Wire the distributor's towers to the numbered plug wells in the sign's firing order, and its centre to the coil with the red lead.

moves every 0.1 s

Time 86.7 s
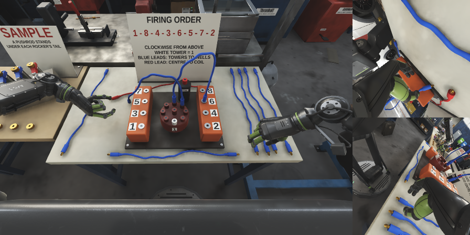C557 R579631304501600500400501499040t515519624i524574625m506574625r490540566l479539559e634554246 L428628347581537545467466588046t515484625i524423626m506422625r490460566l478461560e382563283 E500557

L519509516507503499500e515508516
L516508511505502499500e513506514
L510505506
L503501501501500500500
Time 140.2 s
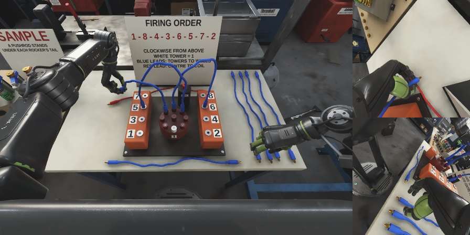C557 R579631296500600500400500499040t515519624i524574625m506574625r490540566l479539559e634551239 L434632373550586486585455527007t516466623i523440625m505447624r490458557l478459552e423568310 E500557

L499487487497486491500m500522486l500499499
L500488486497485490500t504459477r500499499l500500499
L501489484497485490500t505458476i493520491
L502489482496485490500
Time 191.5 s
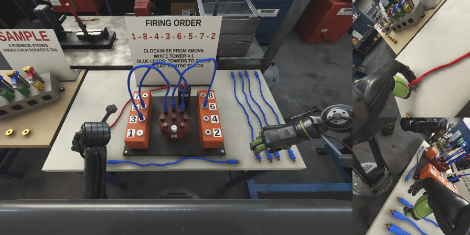C557 R579631296500600500400500499040t515519624i524574625m506574625r490540566l479539559e634551240 L422639304499600500597501474010t516467623i524441625m507442625r490458556l478458551e442630232 E500557

L502500487500492500500
L502499491500495499500
L501500495
hold
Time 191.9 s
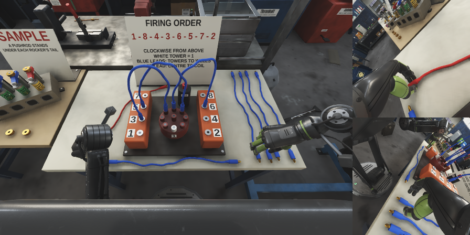C557 R579631296500600500400500499040t515519624i524574625m506574625r490540566l479539559e634551240 L422639301500600500598500480010t516467623i524441625m507442625r490458556l478458551e445629230 E500557

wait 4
L499500500
hold
hold
Lt499491498i499504499r500499500
Lt500496499i500502499m500502499
Lt500501500i500499500m500499500r500501500
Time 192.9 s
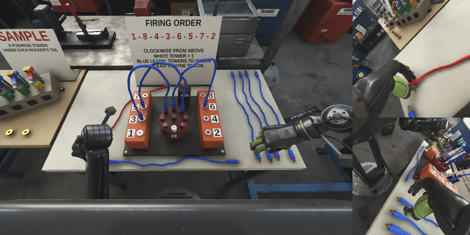C557 R579631296500600500400500499040t515519624i524574625m506574625r490540566l479539559e634551240 L422639301500600500598500480010t515467624i523441625m507442625r490457556l478458551e445629230 E500557

Lt500502500i500497500m500497500r500501500
Lt500504500i500495500m500495500
Lt500514500i500487500m500484500r500501502l500501501
Lt500512500i500488500m500486500r500501506l501502505
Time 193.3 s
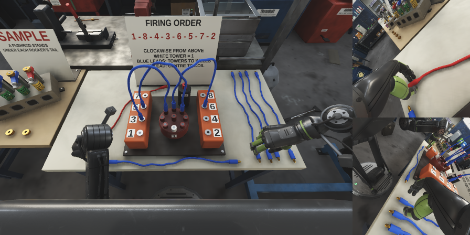C557 R579631296500600500400500499040t515519624i524574625m506574625r490540566l479539559e634551240 L422639301500600500598500480022t515472624i524435625m507436625r490458556l478458551e445629230 E500557

Lt500508500i500491500r500501505l500502504
Ll501502506
Lr500500502
Li500499500r500500502l501501504
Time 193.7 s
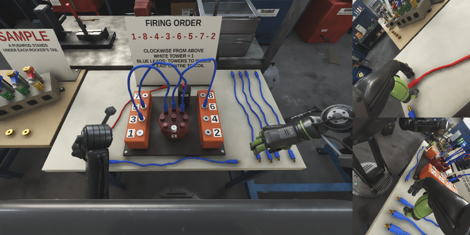C557 R579631296500600500400500499040t515519624i524574625m506574625r490540566l479539559e634551240 L422639301500600500598500480039t515480624i524426625m507425625r490459562l478461557e445629230 E500557

L499499500r500500502
Lr500500502
L499497500t500501500r500500502
L499494500r500500502
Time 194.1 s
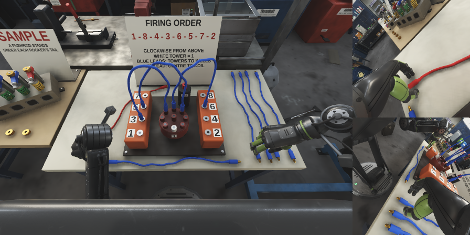C557 R579631296500600500400500499040t515519624i524574625m506574625r490540566l479539559e634551240 L422638301500600500598500480040t515480624i524426625m507425625r490459565l479461559e445629230 E500557

L499492500500503501500
L498493501501508501500
L498495502502513500500
L498496503503516500500
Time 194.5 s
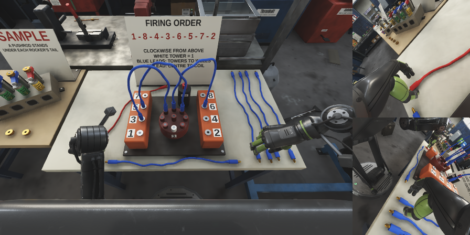C557 R579631296500600500400500499040t515519624i524574625m506574625r490540566l479539559e634551240 L422636302499600502594502466040t515481624i524426625m507425625r490459565l479461559e442629229 E500557

L497497504504518500500e481496483
L497498505504518500500e478495482
L497499505503518500500e473493484
L497499505503518500500e472492484
